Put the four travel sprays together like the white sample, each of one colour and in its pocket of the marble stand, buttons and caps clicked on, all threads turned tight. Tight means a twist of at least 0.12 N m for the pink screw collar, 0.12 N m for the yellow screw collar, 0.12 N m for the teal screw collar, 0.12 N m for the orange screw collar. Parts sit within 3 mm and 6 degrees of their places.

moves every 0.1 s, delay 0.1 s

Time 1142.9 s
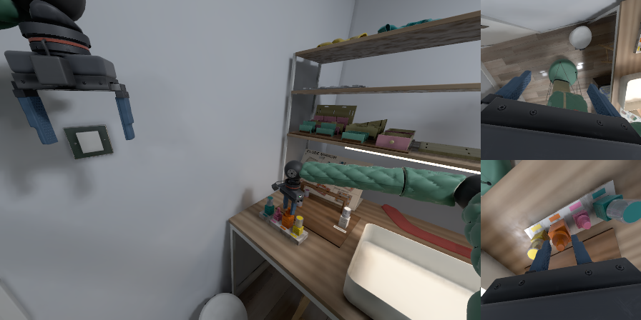C521 R559629411499600500459500591040e660558335 L433519321500600500596500528110e331499257

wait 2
R500505499500502499500
R500511499500504499500
R500511499500504499500
R500507499500503500500e496501505
R499503498500502500500e495498505
hold
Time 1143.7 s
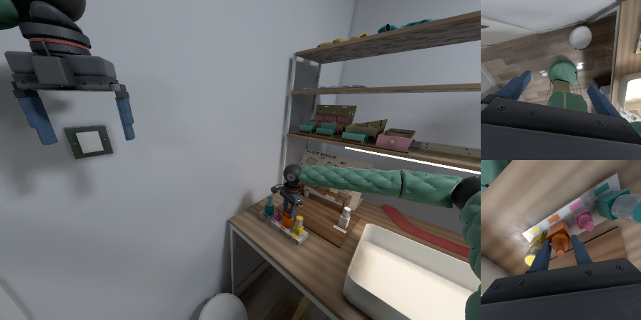C521 R559634411500600499464501593040e659559336 L433519321500600500596500528110e331500257

hold
hold
R500499499
hold
R500498499501500500484
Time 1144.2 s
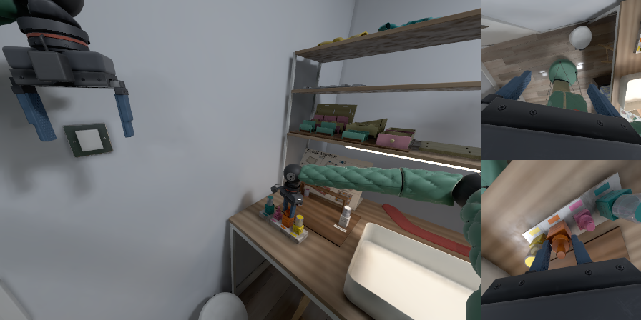C521 R559633411500600499465500594040e659557336 L433518321500600500596500528110e331499257

hold
R499498499500500500500
R499498499
R499499499500504500500
R500500499500510500500
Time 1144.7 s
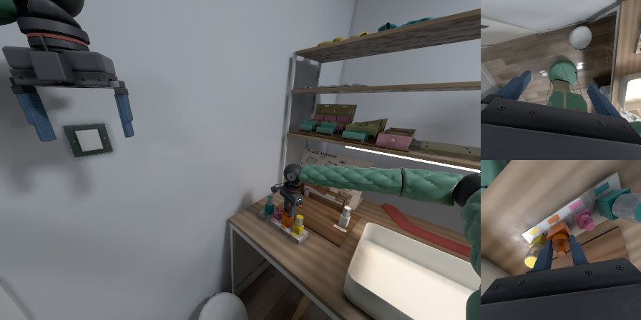C521 R559633411500600500465500594031e659557336 L433518321500600500596500528110e331499257

R500500499500511500490
hold
R499500499
hold
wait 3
R499500499501509500500
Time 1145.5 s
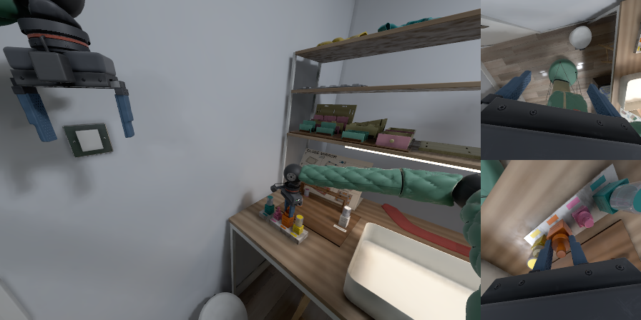C521 R559633411500600499476501597031e659557336 L433518321500600500596500528110e331499258

R499500499501516500500
R499500499500514500500
hold
hold
R499499499500501500510
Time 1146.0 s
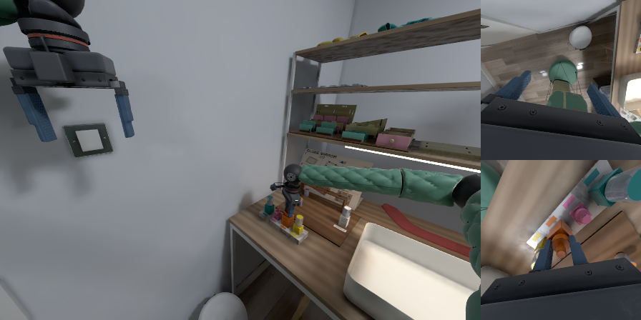C521 R559633411500600500490500599031e659558336 L433518321500600500596500528110e331499258

R499498499500500500500
R499499499
R499500499500502500500
hold
hold
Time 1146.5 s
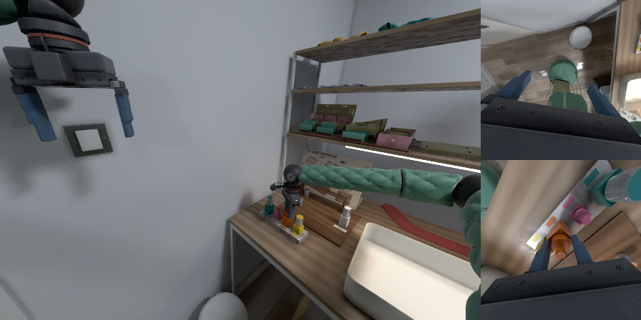C521 R559633411500600500490500600041e659558336 L433518321500600500596500528110e331499257

hold
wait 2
R513496500
R527493504e510500489
R532489519501499500500e505497494
R531488535500498500500e496497505
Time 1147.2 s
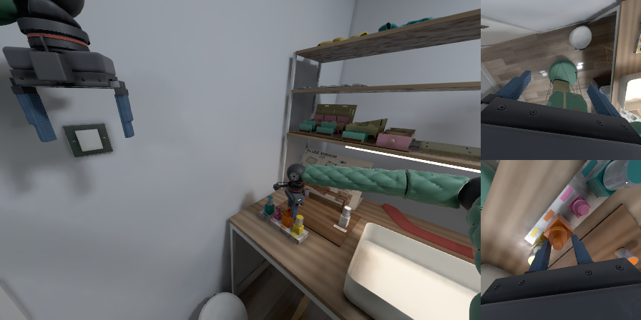C521 R565633412500600500491500600041e662558333 L433518321500600500596500528110e331499257

R528494548500497500500e487499515
R528499556500497500509e482498520
R528504558500497499500
R528504557501497499500
R527506553501497500500
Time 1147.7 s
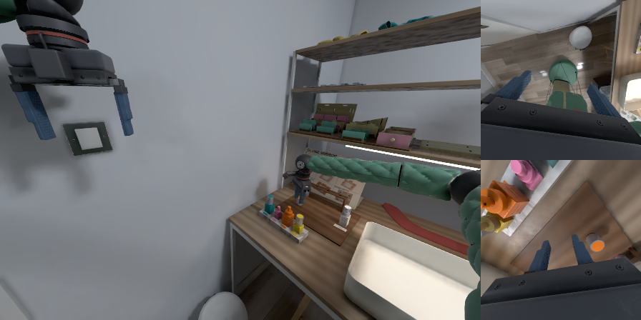C521 R580630438500600499486501599050e657556338 L433516321500600500596500528110e331499257

R524509546501497500500
R514513530e478504521
R505516511
R501510502
R500504498
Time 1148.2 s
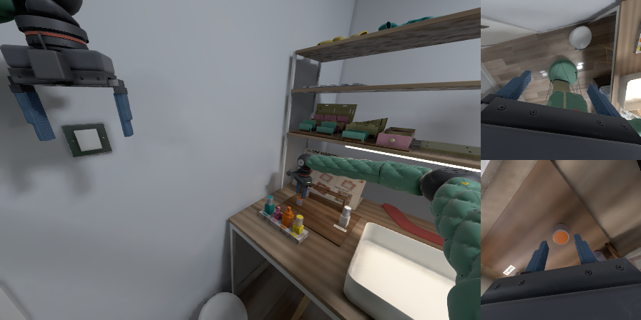C521 R590638457499600499482501598050e648559346 L433517321500600500596500528110e331499257

hold
hold
hold
R499506499
R499514499
